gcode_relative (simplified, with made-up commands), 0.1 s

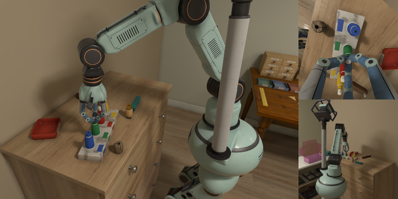R 330 422 108, 4 1 -100, 98 19 4, 6, tips 0 -10 145, 10 6 146, -10 6 145. Base. Camera -140 821 563, 44 -73 -52, -84 -55 6

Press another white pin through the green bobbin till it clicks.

G91 G1 X0.0 Y0.0 Z4.0 A0.0 B0.0 C0.0 S0.0
M100 (thumb) 0.0 -12.0 8.0
M100 (index) 15.0 9.0 13.0
M100 (middle) -14.0 9.0 12.0
